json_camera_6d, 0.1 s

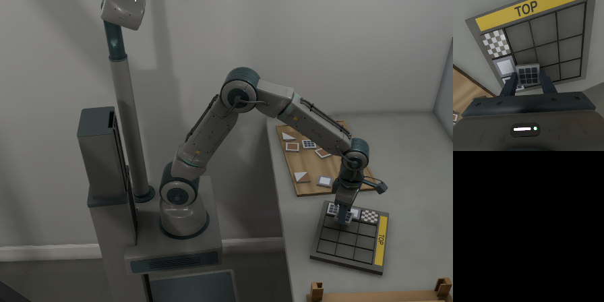R 350 186 1444, 2 79 61, -47 54 -69, 46. Base. Camera 1096, -3 -79 -61
{"arm": {"position": [0.350, 0.186, 1.444], "rotation": [0.880, 0.277, -0.386, -0.474, 0.542, -0.694], "gripper": 0.046}, "base": [0.000, 0.000, 0.000]}

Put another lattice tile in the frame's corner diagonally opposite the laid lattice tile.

{"arm": {"position": [0.368, 0.227, 1.398], "rotation": [0.918, 0.225, -0.327, -0.396, 0.562, -0.726], "gripper": 0.042}, "base": [0.000, 0.000, 0.000]}
